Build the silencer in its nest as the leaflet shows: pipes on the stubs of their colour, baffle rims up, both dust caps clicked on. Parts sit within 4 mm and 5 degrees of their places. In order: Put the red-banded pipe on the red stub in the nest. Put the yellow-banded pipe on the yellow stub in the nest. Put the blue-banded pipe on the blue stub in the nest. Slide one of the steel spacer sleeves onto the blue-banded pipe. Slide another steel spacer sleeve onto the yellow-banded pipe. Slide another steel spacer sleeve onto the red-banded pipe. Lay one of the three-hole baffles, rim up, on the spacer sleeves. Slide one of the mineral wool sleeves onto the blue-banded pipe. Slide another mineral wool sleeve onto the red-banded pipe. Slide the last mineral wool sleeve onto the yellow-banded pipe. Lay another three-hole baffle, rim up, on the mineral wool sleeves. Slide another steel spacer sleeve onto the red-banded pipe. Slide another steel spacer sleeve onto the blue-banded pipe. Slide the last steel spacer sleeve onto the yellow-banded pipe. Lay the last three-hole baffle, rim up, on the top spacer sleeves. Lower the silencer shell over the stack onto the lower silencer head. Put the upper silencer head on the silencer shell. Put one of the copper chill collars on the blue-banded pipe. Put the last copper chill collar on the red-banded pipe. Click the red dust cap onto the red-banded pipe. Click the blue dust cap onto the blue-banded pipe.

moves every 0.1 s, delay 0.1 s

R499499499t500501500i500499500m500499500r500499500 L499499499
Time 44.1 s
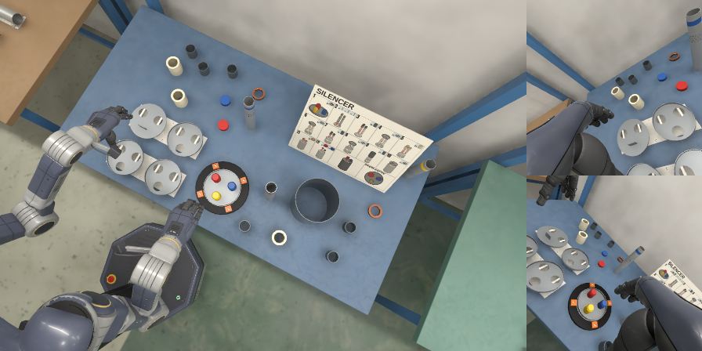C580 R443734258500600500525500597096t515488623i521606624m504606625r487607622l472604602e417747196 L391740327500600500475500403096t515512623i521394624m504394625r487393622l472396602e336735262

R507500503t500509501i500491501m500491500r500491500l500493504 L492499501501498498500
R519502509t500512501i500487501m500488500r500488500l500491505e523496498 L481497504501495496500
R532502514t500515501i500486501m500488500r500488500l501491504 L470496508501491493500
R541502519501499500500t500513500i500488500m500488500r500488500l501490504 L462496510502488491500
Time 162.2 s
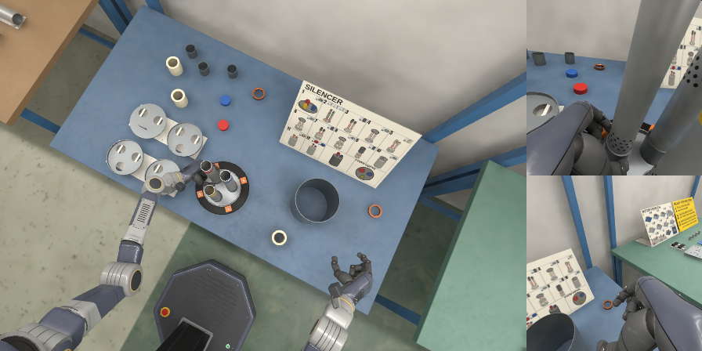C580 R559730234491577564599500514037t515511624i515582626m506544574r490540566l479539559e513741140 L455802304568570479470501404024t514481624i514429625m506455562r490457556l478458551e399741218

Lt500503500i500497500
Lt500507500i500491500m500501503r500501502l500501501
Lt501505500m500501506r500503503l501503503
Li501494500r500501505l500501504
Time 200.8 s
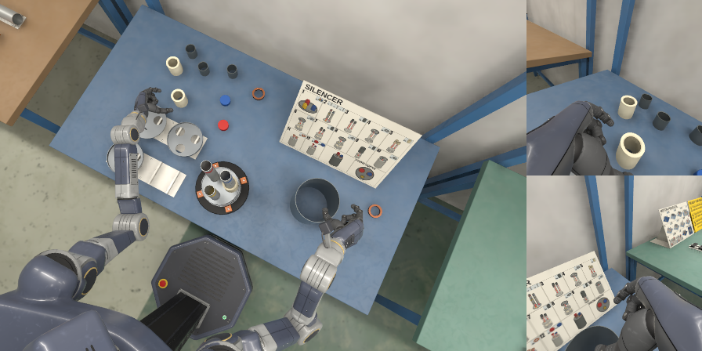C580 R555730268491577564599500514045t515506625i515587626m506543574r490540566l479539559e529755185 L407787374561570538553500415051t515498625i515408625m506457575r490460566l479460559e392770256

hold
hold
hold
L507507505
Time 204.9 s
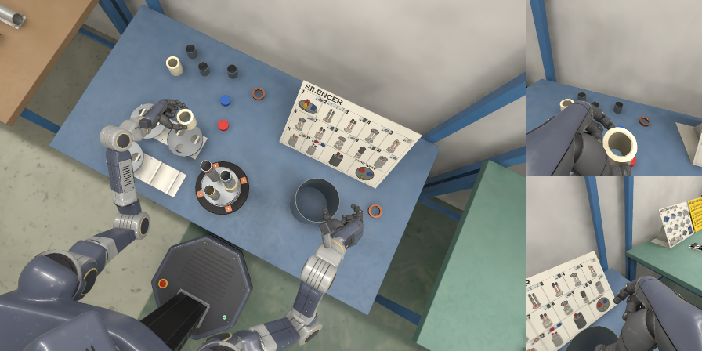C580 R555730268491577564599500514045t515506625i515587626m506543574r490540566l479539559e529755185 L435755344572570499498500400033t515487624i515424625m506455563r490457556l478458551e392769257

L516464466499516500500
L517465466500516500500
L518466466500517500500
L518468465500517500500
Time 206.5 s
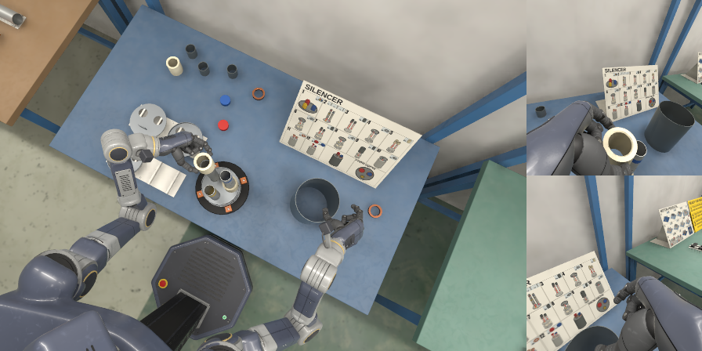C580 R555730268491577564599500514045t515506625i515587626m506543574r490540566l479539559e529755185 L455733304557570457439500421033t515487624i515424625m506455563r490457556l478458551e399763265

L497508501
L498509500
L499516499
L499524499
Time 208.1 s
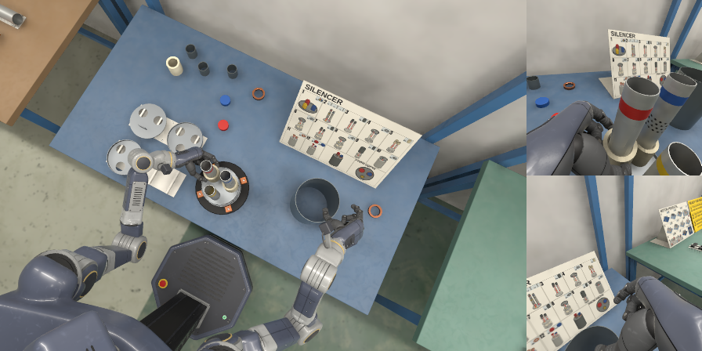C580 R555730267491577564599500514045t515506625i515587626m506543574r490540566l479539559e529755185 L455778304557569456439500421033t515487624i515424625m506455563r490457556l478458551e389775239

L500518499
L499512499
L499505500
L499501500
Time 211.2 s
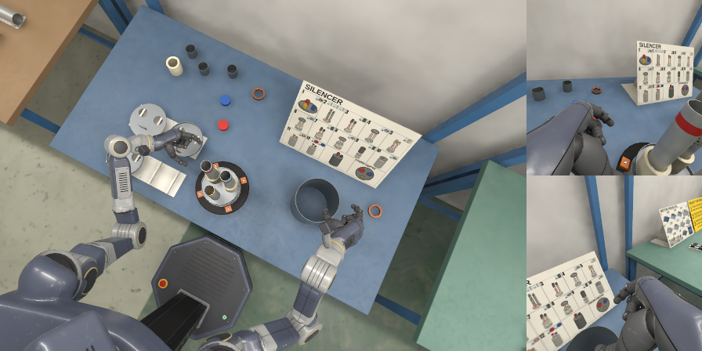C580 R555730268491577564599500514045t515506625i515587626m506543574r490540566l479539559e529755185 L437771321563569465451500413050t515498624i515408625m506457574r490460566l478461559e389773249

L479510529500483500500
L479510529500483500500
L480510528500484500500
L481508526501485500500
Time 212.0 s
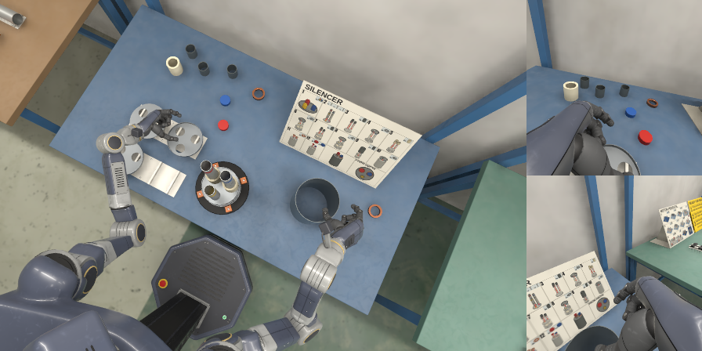C580 R555730268491577564599500514045t515506625i515587626m506543574r490540566l479539559e529755185 L422779346572569495494499400050t515498624i515408625m506457574r490460566l478461559e389773250

L499500500501499500500
hold
hold
hold
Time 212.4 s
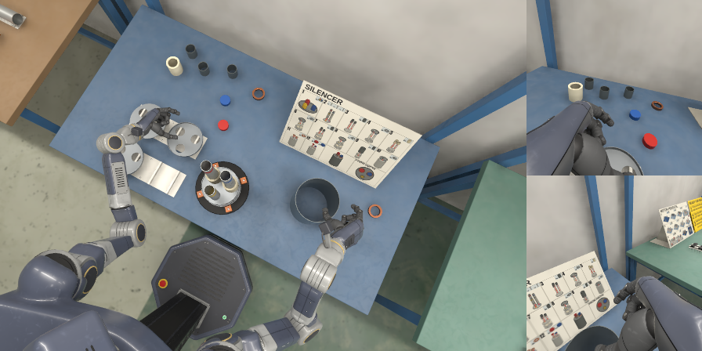C580 R555730268491577564599500514045t515506625i515587626m506543574r490540566l479539559e529755185 L421779347572569498496500400050t515498624i515408625m506457574r490460566l478461559e389773250

B501501500
B508505500
B520512499
B532520499
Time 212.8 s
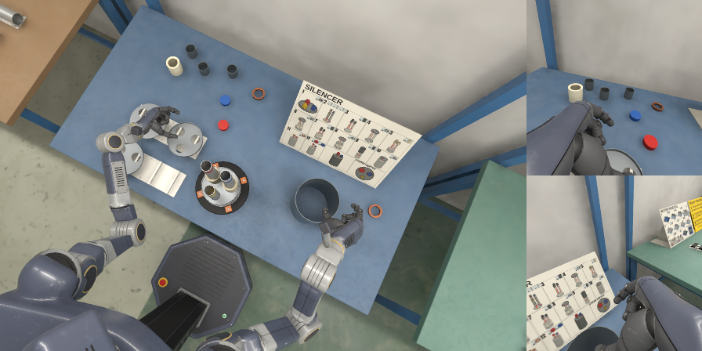C580 R555730269491576564599500513045t515506625i515587626m506543574r490540566l479539559e529755187 L421778349572569498496501400050t515498624i515408625m506457574r490460566l478461559e389773251

B540526499
L498503504499500500500 B543528499
L499500501 B540526499
B532520499
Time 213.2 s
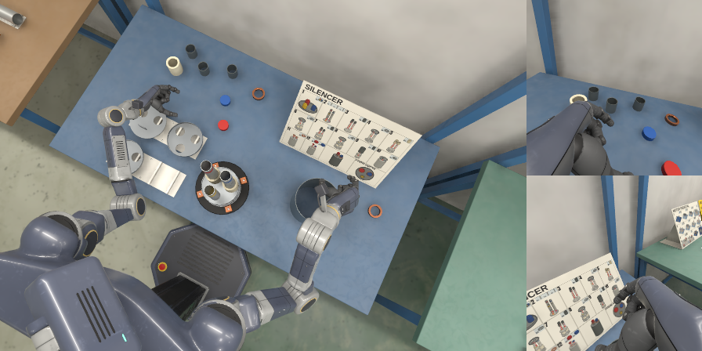C580 R553731292491577563599500513045t515506625i515587626m506543574r490540566l479539559e527755206 L420780372572569497496499400050t515498624i515408625m506457574r490460566l478461559e387773271

B520512499
hold
hold
hold
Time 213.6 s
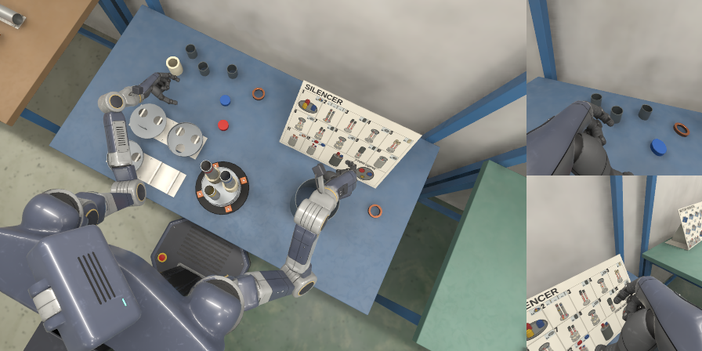C580 R552730299491577564599500513045t515506625i515587626m506543574r490540566l479539559e526755217 L419779380572569497496500400050t515498624i515408625m506457574r490460566l478461559e386773282

hold
hold
hold
hold
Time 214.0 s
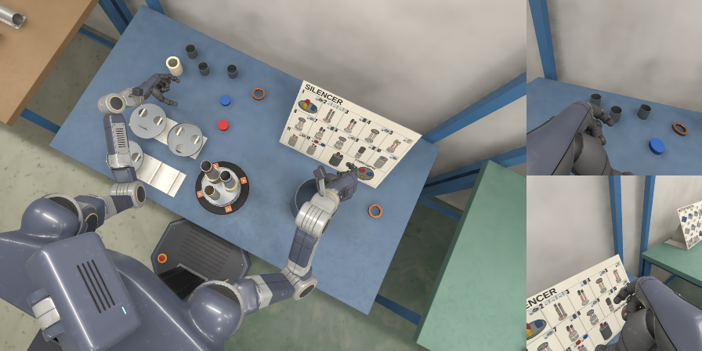C580 R553730299491577564599500513045t515506625i515587626m506543574r490540566l479539559e526755216 L420779379572569497496500400050t515498624i515408625m506457574r490460566l478461559e386773282

hold
hold
hold
L492503508500496500500
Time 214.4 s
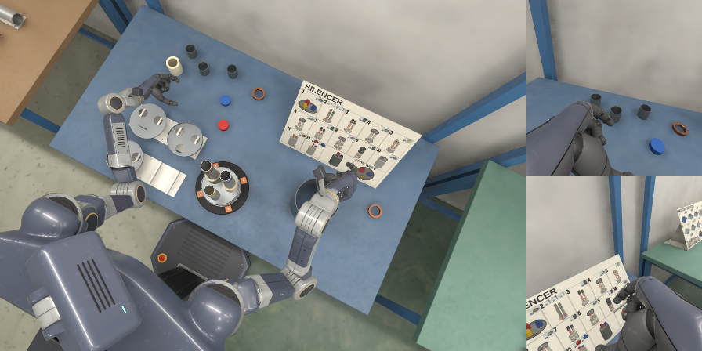C580 R552730298491576564599500513045t515506625i515587626m506543574r490540566l479539559e526755216 L420779379572569497496500400050t515498624i515408625m506457574r490460566l478461559e386773282

L484505516500491500500
L481506522500487500500
L480508526500485500500
L480509528500484500500
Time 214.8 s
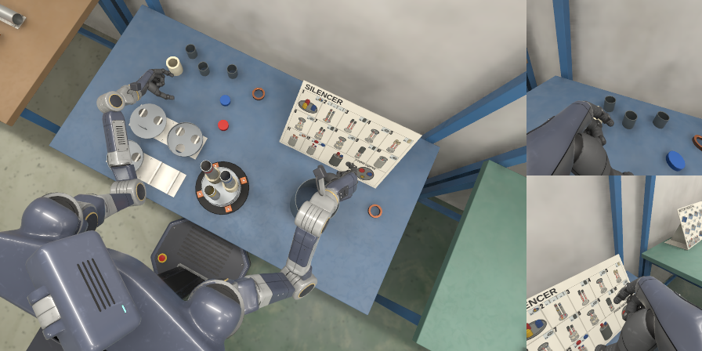C580 R552730299491577564599500513045t515506625i515587626m506543574r490540566l479539559e526755216 L413781387572569507511500401050t515498624i515408625m506457574r490460566l478461559e386772284

L481509528500483500500
L481509529501483501500
L481509528501483501500
L482508526500484500500
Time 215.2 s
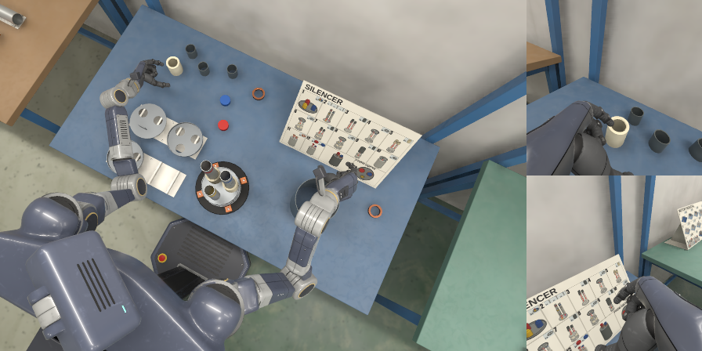C580 R552730299491577564599500513045t515506625i515587626m506543574r490540566l479539559e526755216 L405786401567570525535500406050t515498624i515408625m506457574r490460566l478461559e388770287

L484507524500486500500
L488505519501489501500
L492504513501492501500
L496502506500496500500
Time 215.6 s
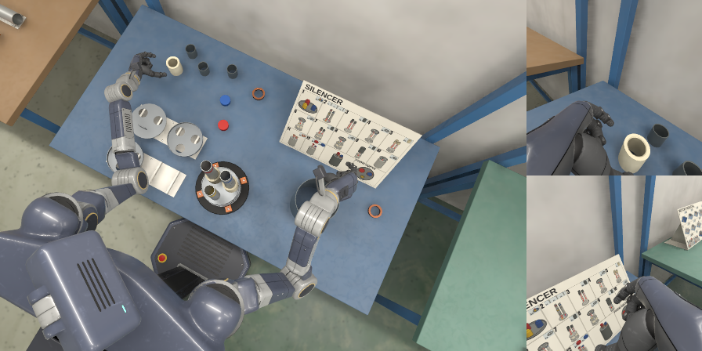C580 R552730299491577564599500513045t515506625i515587626m506543574r490540566l479539559e526755216 L398789412561570537552500415050t515498624i515408625m506457574r490460566l478461559e389768292

hold
L499499499500499500500
hold
hold
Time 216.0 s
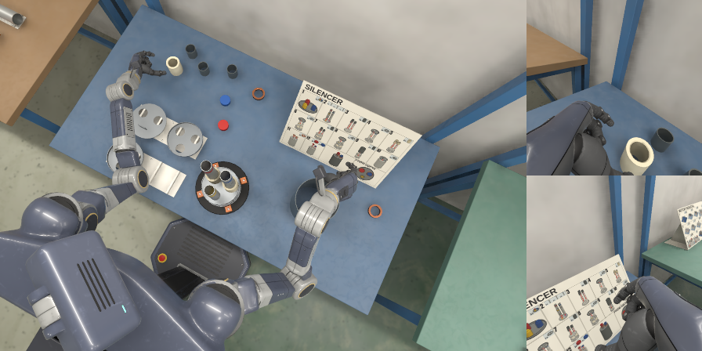C580 R552730299491577564599500513045t515506625i515587626m506543574r490540566l479539559e526755216 L398790413560570539554500416050t515498624i515408625m506457574r490460566l478461559e390767293

L507507504
L515516508
L518519510
L518519510
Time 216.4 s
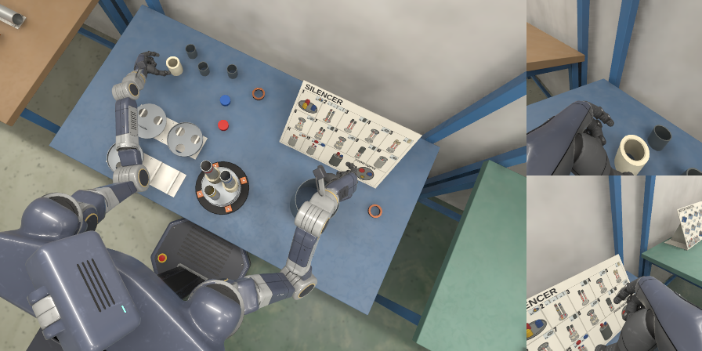C580 R552730299491577564599500513045t515506625i515587626m506543574r490540566l479539559e526755216 L402794415560570539554500416050t515498624i515408625m506457574r490460566l478461559e391766295

L515515508
L510511505
L504505503
hold
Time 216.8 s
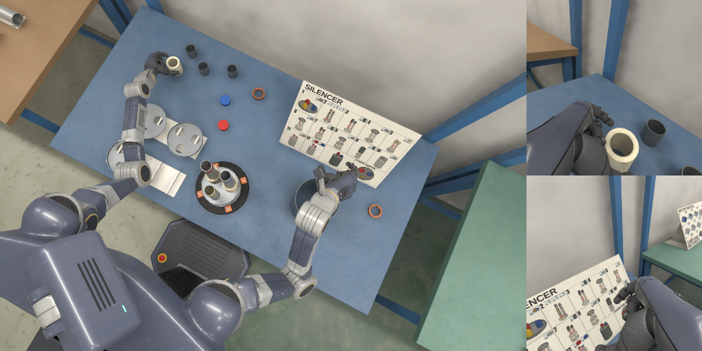C580 R552730299491577564599500513045t515506625i515587626m506543574r490540566l479539559e526755216 L408801419560570539554500416050t515498624i515408625m506457574r490460566l478461559e392764298

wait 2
Lt500495500i500504500
Lt500487500i500512500
Li500512500
Lt499488500i500512500
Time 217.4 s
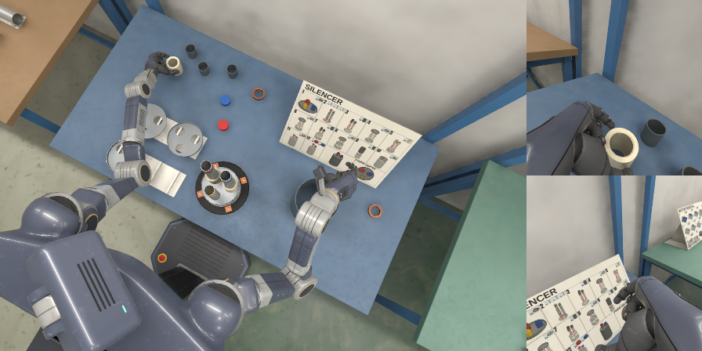C580 R552730299491577564599500513045t515506625i515587626m506543574r490540566l479539559e526755216 L408801419560570539554500416038t515490624i515416625m506457574r490460566l478461559e393764298

Lt500498500i501502500
Lt501494499i501506499m500500498r500500499l501500499
L500500499t501489499i501512499m500500497r500500497l501499497
Lt501487498i501513498m500500497
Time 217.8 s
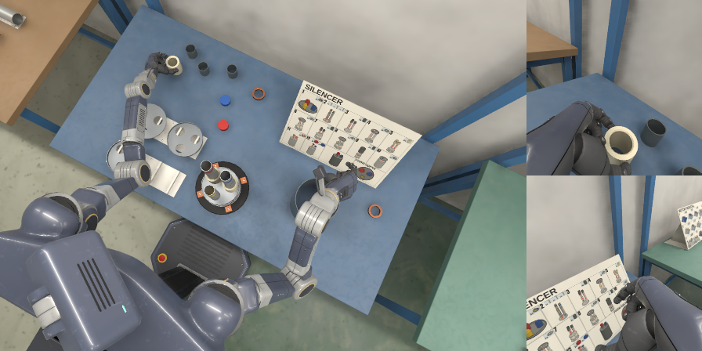C580 R552730299491577564599500513045t515506625i515587626m506543574r490540566l479539559e526755216 L408801419560570539554500416031t515485624i515421625m506457573r490460565l479461559e393764298

Lt500485498i501515498m500500497r500500497l501500497
Lt500484498m500500497r500500497l500500498
Lm500500497l500500498
Lt501485498m500500497r500500497l500500498
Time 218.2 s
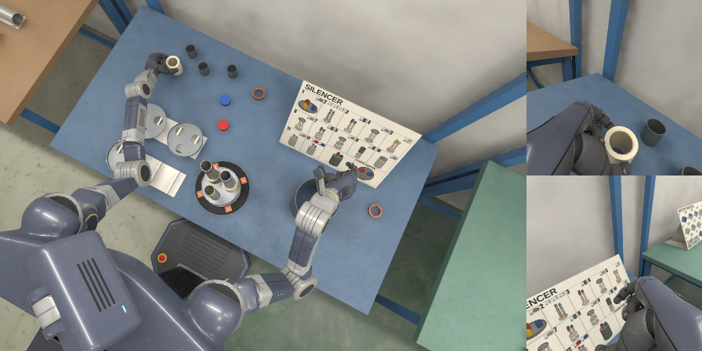C580 R552730299491577564599500513045t515506625i515587626m506543574r490540566l479539559e526755216 L408801419560570539554500416030t515484624i515422625m506457569r490460561l479460555e393764298

hold
R501499498500501500500 L499498499m500500497r500499497l500499498
R507499491500504500500 L500490499
R515499483500508500500 L501481498
R523499476500512500500 L509477491m500499498r499499499l500499499
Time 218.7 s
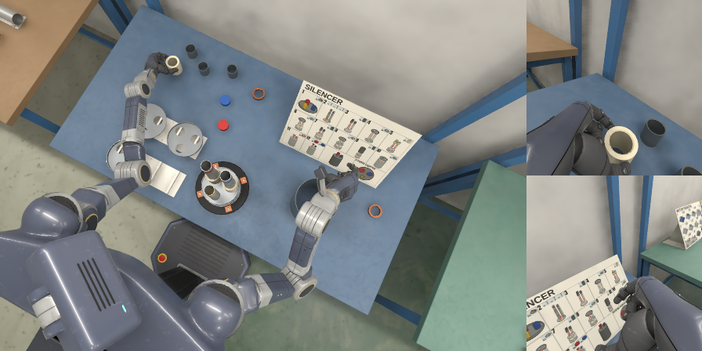C580 R554730297493577564599500510045t515506625i515587626m506543574r490540566l479539559e526755216 L408799419560570539554500416030t515484624i515422625m506457565r490459558l479460552e393764298

R528500471500514500500 L517479483
R529500471500514500500e501500489 L521484479
R527499474500514499500e503498490 L522488480m500499499r500499499l500499499
R520499479499511499500 L518492484
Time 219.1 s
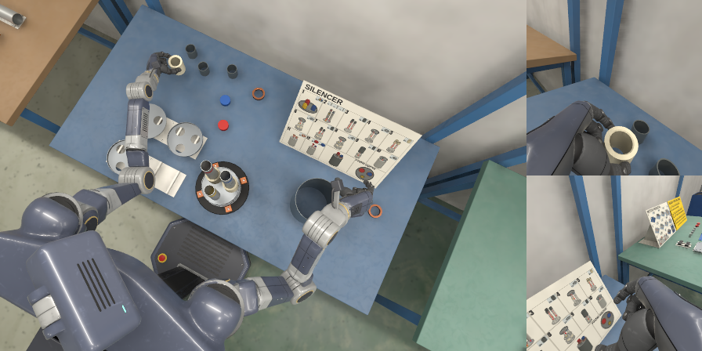C580 R566730286506576564600501491045t515506625i515587626m506543574r490540566l479539559e526756212 L415791413560570539555500416030t515484624i515422625m506456563r490458557l478459552e396766292

R513499486500507500500 L512495489
R506499493500504500500 L505497494500501500500
R501499497
hold
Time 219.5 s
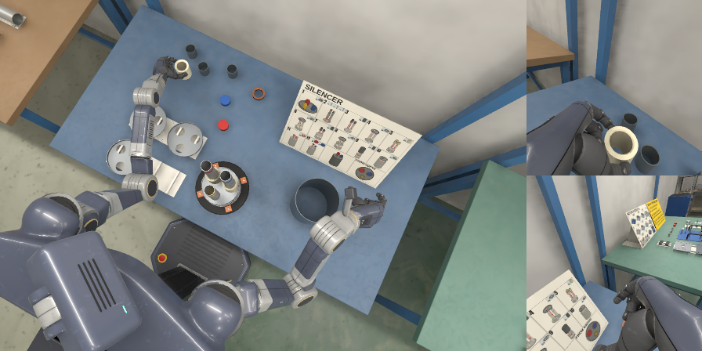C580 R573730279514577563598500479045t515506625i515587626m506543574r490540566l479539559e527755210 L420788408560570539554500416031t515484624i515422625m506455562r490457556l478458551e397768288

hold
hold
B496504500
B489512500
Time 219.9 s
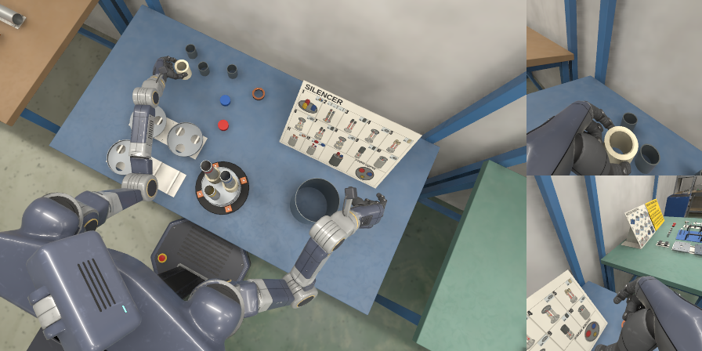C580 R573730279514577562598500478045t515506625i515587626m506543574r490540566l479539559e527755210 L420788408560570539554500416031t515484624i515422625m506455562r490457556l478458551e397768288

B480520501
B473527501
B467533501
B462538501
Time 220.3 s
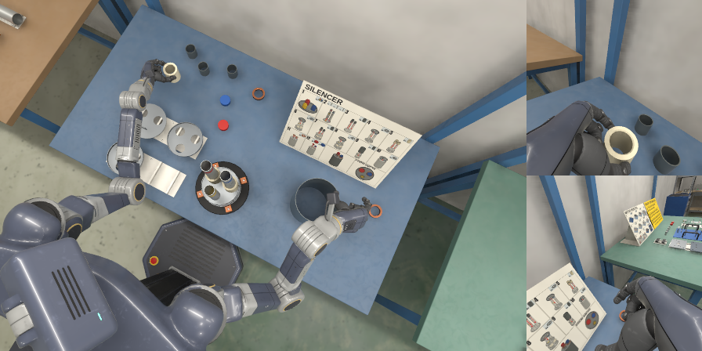C580 R560730275514577563598500479045t515506625i515587626m506543574r490540566l479539559e516755207 L407788404560570539554500416031t515484624i515422625m506455562r490457556l478458551e386768285

B458542501
B456545501
B455546501
B455545501
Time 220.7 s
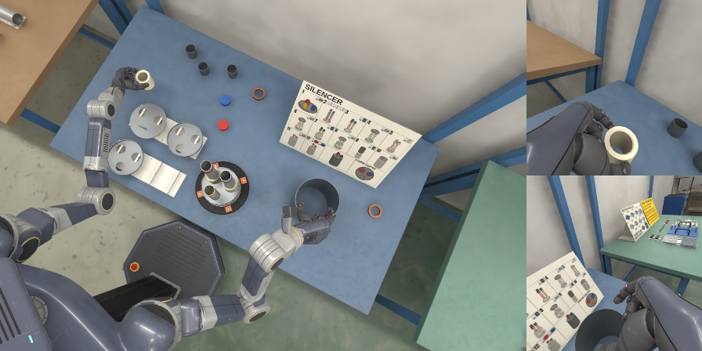C580 R534730268513577563598500479045t515506625i515587626m506543574r490540566l479539559e491755199 L380788395560570539554500416031t515484624i515422625m506455562r490457556l478458551e361768277

B457543501
B461539501
R501501500 B465535501
B471529501
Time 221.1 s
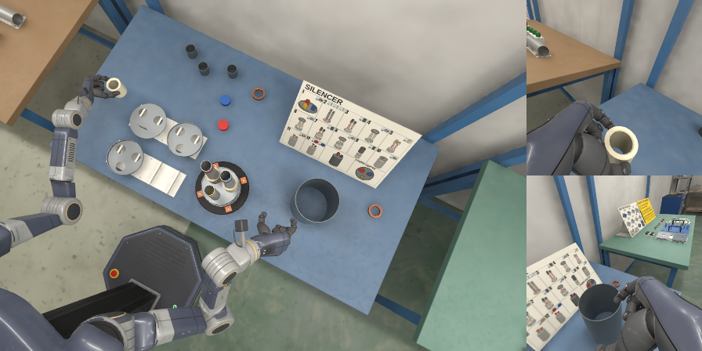C580 R508730260514577563598500479045t515506625i515587626m506543574r490540566l479539559e465755191 L354788387560570539555500416031t515484624i515422625m506455562r490457556l478458551e335768269

B478522500
B486514500
B494506500
hold
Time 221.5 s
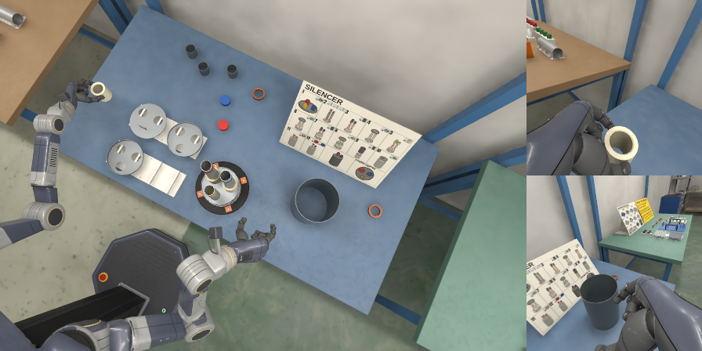C580 R496730257514577563598500479045t515506625i515587626m506543574r490540566l479539559e451755187 L342788384560570539555500416031t515484624i515422625m506455562r490457556l478458551e321768264

hold
hold
hold
hold
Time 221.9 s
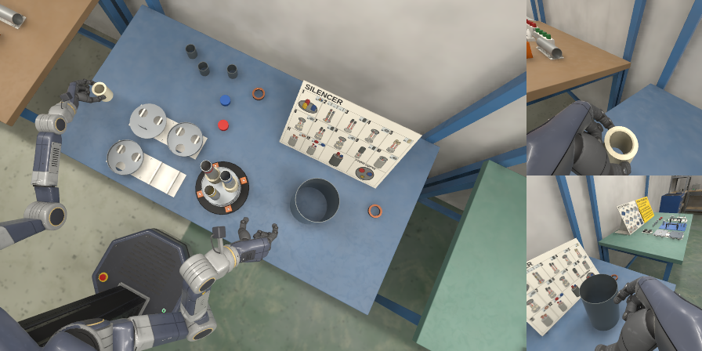C580 R498730257513577563598500479045t515506625i515587626m506543574r490540566l479539559e451755187 L344788384560570539555500416031t515484624i515422625m506455562r490457556l478458551e321768264

hold
hold
hold
hold
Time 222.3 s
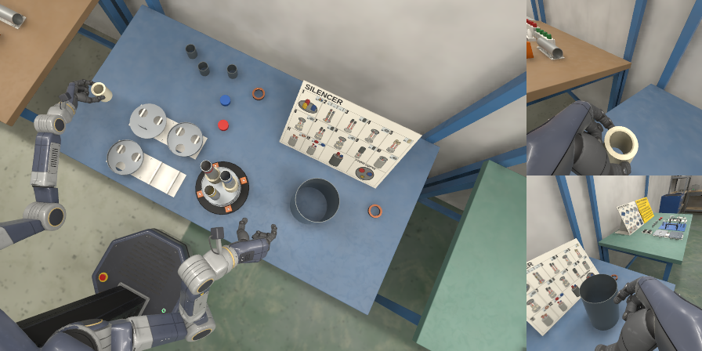C580 R497730257513577563598500479045t515506625i515587626m506543574r490540566l479539559e451755187 L343788384560570539555500416031t515484624i515422625m506455562r490457556l478458551e321768264

L510493493
L522487486500501500500
L530482478
L533479471
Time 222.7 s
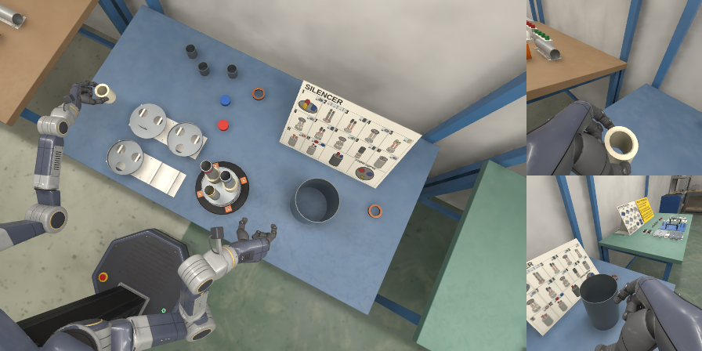C580 R497730257513577563598500479045t515506625i515587626m506543574r490540566l479539559e451755187 L350785380560570539554500416031t515484624i515422625m506455562r490457556l478458551e322769262

L535478468
L535478468
L535478468
L535477467
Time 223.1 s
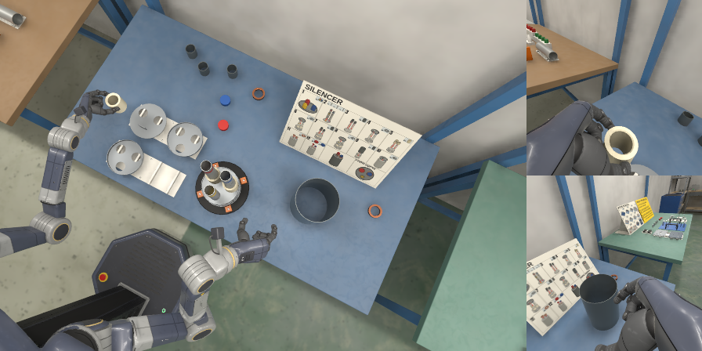C580 R497730257513577563598500479045t515506625i515587626m506543574r490540566l479539559e451755187 L366775366560570539554500416031t515484624i515422625m506455562r490457556l478458551e325771255

L535477467
L535478468
L535478468
L535477468
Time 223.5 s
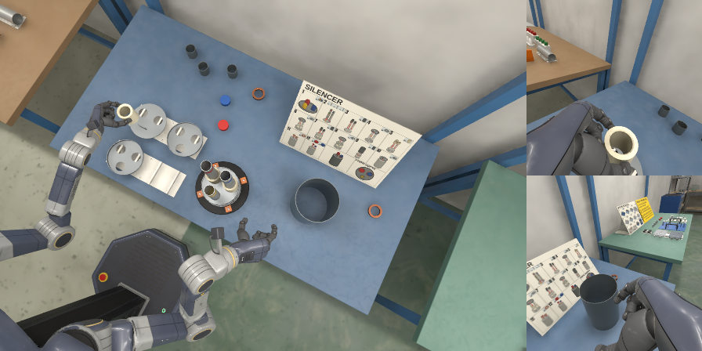C580 R497730257513577563598500479045t515506625i515587626m506543574r490540566l479539559e451755187 L381765351560570539554500416031t515484624i515422625m506455562r490457556l478458551e329771251

L535477468
L535477468
L535477468
L535477468
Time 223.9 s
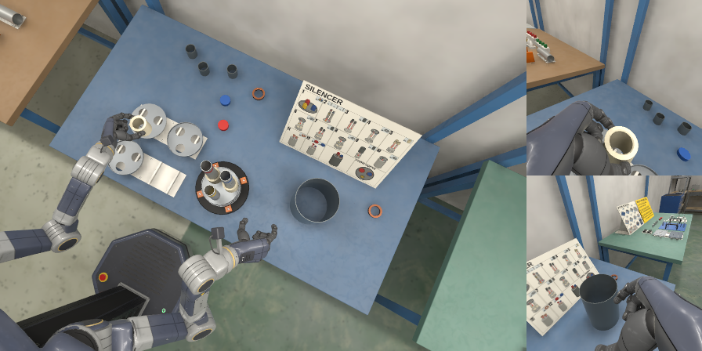C580 R497730257513577563598500479045t515506625i515587626m506543574r490540566l479539559e451755187 L398755337560570539554500416031t515484624i515422625m506455562r490457556l478458551e336768249

L535477468
L534478468
L534478468
L534477467
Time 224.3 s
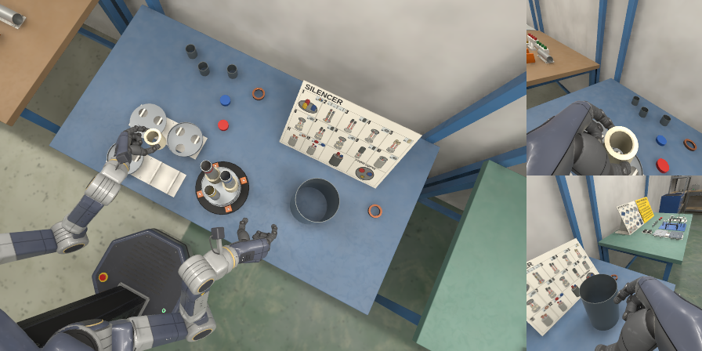C580 R497730257513577563598500479045t515506625i515587626m506543574r490540566l479539559e451755187 L414745322560570539554500416031t515484624i515422625m506455562r490457556l478458551e346763248

L534477468
L535477468500501500500
L535477468
L534479467
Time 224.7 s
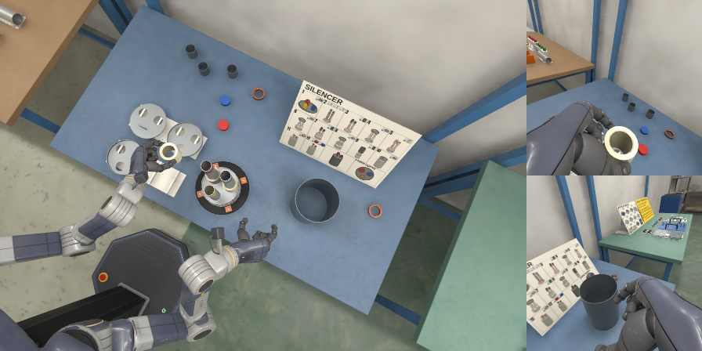C580 R497730257513577563598500479045t515506625i515587626m506543574r490540566l479539559e451755187 L430735308560570538554500416031t515484624i515422625m506455562r490457556l478458551e357754245

L535483466
L536490466
L535503467
L531516470
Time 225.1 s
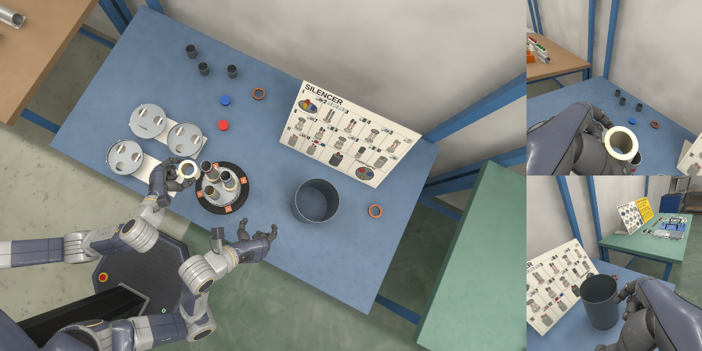C580 R497730257513577563598500479045t515506625i515587626m506543574r490540566l479539559e451755187 L446730293560570538554500416031t515484624i515422625m506455562r490457556l478458551e367743240

L522529478
L512537487
L504533495
L499523498
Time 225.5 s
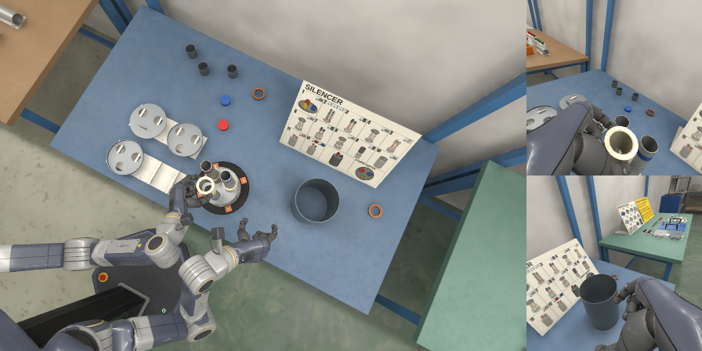C580 R497730257513577563598500479045t515506625i515587626m506543574r490540566l479539559e451755187 L455743285560570538554500416031t515484624i515422625m506455562r490457556l478458551e369741236

L498511499
hold
hold
hold
hold
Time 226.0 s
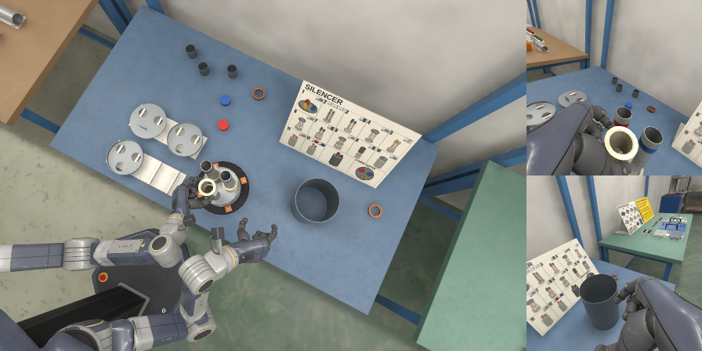C580 R497730257513577563598500479045t515506625i515587626m506543574r490540566l479539559e451755187 L455748284561570538553500415031t515484624i515422625m506455562r490457556l478458551e367743236

L498498500
hold
L498498500
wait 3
L497502499501500499500
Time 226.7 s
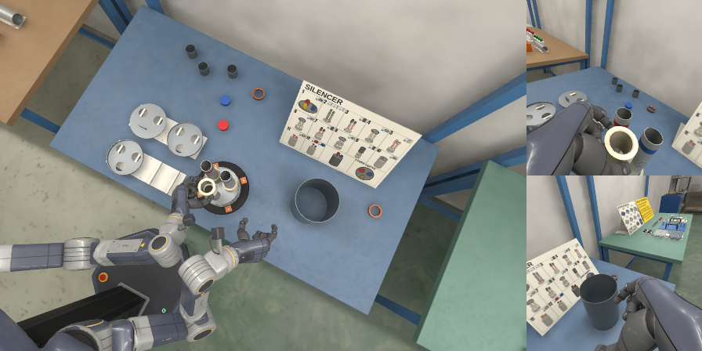C580 R497730257513577563598500479045t515506625i515587626m506543574r490540566l479539559e451755187 L455748285560570538553500415031t515484624i515422625m506455562r490457556l478458551e367743236

L496505499501500498500
L497507499
L498510499
L498516499
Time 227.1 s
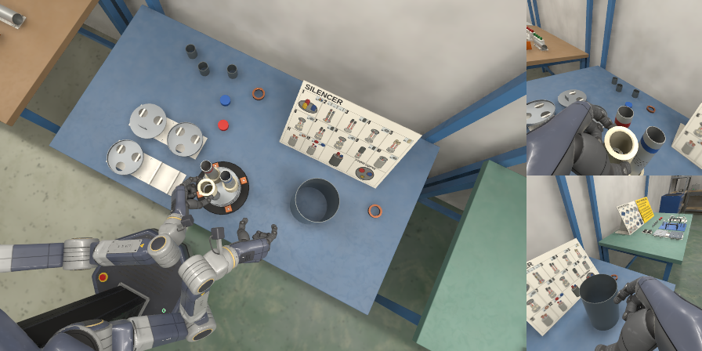C580 R497730257513577563598500479045t515506625i515587626m506543574r490540566l479539559e451755187 L455750285562569539553500415031t515484624i515422625m506455562r490457556l478458551e366745236

L498523499
L498527500
L499528500
L498530500
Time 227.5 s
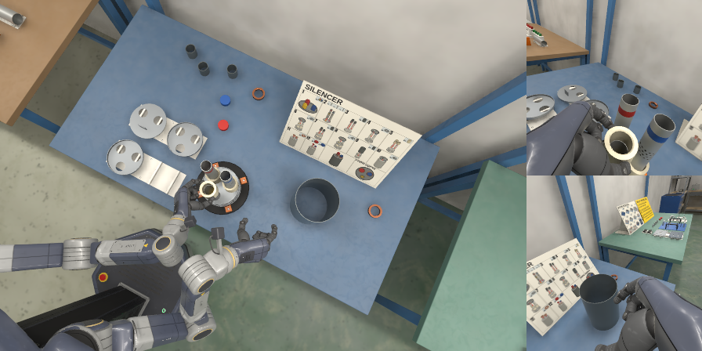C580 R497730257513577563598500479045t515506625i515587626m506543574r490540566l479539559e451755187 L455759284562569539553500415031t515484624i515422625m506455562r490457556l478458551e363749236

L498530500
L498530500
L498529499
L498528499
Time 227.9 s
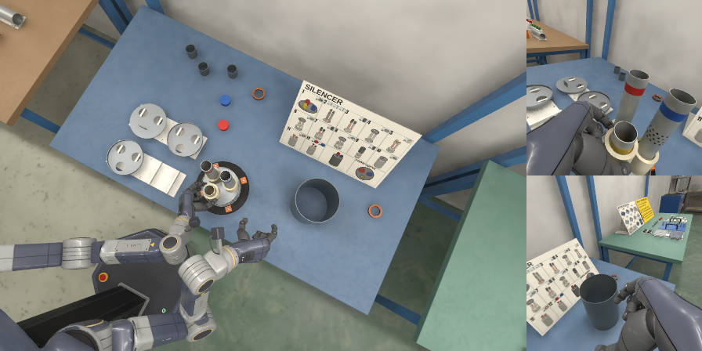C580 R497730257513577563598500479045t515506625i515587626m506543574r490540566l479539559e451755187 L455773285562569539553500415031t515484624i515422625m506455562r490457556l478458551e361752236

L498524500
L499517500
L499511500
L498504500
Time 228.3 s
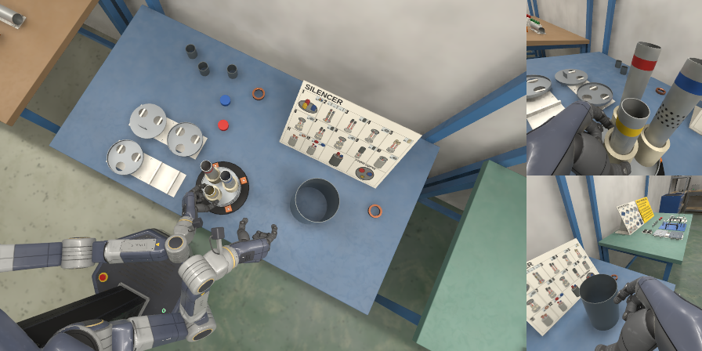C580 R497730257513577563598500479045t515506625i515587626m506543574r490540566l479539559e451755187 L455784285562569539553500415031t515484624i515422625m506455562r490457556l478458551e360753236

hold
hold
Lt500492499i501507499
Lt499500500i500500501
L499499499t500502500i500498500
